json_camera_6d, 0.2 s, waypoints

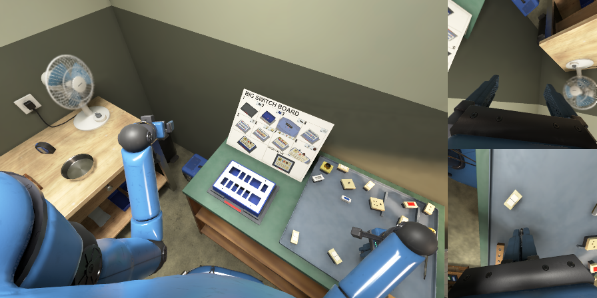R 471 345 665, 4 58 81, 21 -80 56, 8. L -243 -84 729, -7 -26 96, -100 7 -5, 94. Base. Camera 854, 0 -60 -80
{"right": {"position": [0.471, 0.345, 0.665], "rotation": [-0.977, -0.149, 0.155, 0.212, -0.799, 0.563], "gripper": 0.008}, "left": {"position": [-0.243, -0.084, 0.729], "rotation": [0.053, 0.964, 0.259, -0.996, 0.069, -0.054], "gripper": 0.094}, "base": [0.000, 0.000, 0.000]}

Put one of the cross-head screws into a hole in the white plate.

{"right": {"position": [0.422, 0.310, 0.692], "rotation": [-1.000, 0.019, 0.019, -0.005, -0.817, 0.577], "gripper": 0.000}, "left": {"position": [-0.243, -0.084, 0.729], "rotation": [0.053, 0.964, 0.259, -0.996, 0.069, -0.053], "gripper": 0.094}, "base": [0.000, 0.000, 0.000]}
